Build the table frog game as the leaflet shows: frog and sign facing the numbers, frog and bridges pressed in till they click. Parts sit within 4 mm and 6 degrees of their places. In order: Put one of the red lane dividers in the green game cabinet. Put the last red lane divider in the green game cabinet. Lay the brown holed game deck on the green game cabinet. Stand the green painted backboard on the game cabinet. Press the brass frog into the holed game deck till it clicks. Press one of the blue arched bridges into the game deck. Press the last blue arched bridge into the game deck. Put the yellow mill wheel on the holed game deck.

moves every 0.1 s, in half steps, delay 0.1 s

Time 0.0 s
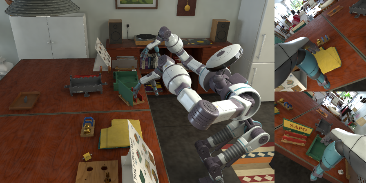C528 R536672738499600500401499486119t521486652i530630654m506630655e630698784 L520681586500600500599500514119t522514652i530370654m506370654e584654485

hold
R500496500 L500494500e496508501
R502484499e500488500 L500484500e487522506
R503470500e500474500 L502470499e481526511
R503456500e503460500 L502456499e479520515
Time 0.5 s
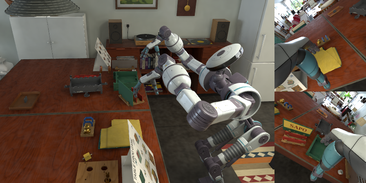C528 R536670738499600500401499486119t521486652i530630654m506630655e630697784 L520679587500600500599500514119t522514652i530370654m506370654e583656485

R500448500e504446502 L503446500e482508518
R500442500e504440502 L501444502498500501500e484496519
R500448500e507444502 L501450502e490488516
R500454500e507452502 L498456501e493484514
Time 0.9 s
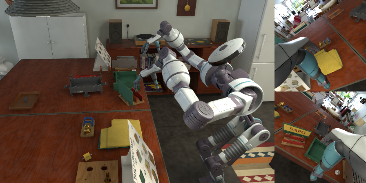C528 R536660738499600500401499486119t521486652i530630654m506630655e631686785 L520669586499600500599501514119t522514652i530370654m506370654e579657488

R500454500500500503500e506452500 L498454501500500500500e493482514
R500454500e506452500 L500454500e495482512
R500452500e504450502 L500452500e496482514
R500454500500500500500e503452500 L500456500e495480512
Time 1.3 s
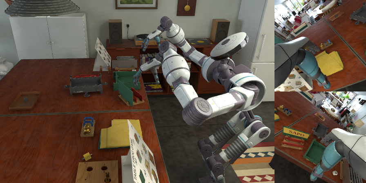C528 R536649738498600500401498486119t521486652i530630654m506630655e632676785 L520658586499600500599501515119t522514652i530370654m506370654e578654491

R500456500e503452500 L500458500e495482512
R498464501e504458502 L500464500e496486514
R498462501e504456502 L498462501e495488515
R499464498e503458500 L497464500e493492519
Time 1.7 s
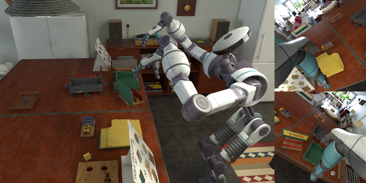C528 R536641738499600500401499486119t521486652i530630654m506630655e633666785 L520650586499600500599501514119t522514652i530370654m506370654e577650494

R499470498500500500500e502466499 L499472498e494498518
R497484500e499482498 L497488500e494512518
R497498500e499496498 L497500500499500498500e493518514
Re496504498
